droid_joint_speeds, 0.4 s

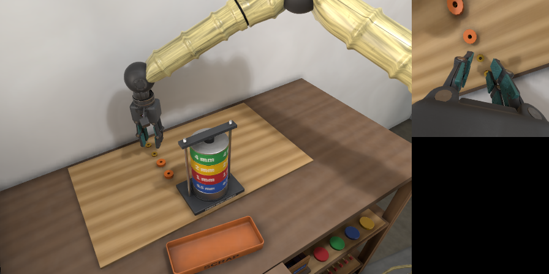R joints 118 35 35 77 125 62 -69, 887 -369 82, 0 0 -100, 100 1 0, 39. Torso joints 596. Base. Camera 552 348 748, 16 -74 -65, -98 -18 -3

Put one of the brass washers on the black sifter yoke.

[-0.09, 0.00, 0.00, -0.02, -0.03, -0.07, 0.01, 0.65, 0.000, 0.000, 0.000, 0.000]
